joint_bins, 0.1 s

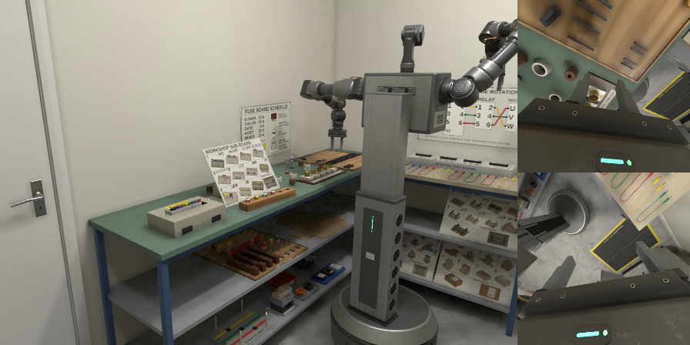R joints -30 146 62 116 -78 47 101, 417 -258 532, 0 0 -100, 90 -44 0, 110. L joints 73 89 -97 113 -68 -9 -47, 304 562 137, -1 0 -100, 35 -94 -1, 45. Torso joints 903. Base. Camera -1795 -912 635, 67 70 -25, 72 -69 -1

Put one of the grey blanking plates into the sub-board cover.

128 128 128 128 128 128 128 255 127 129 130 112 129 135 131 105 128 128 128 128
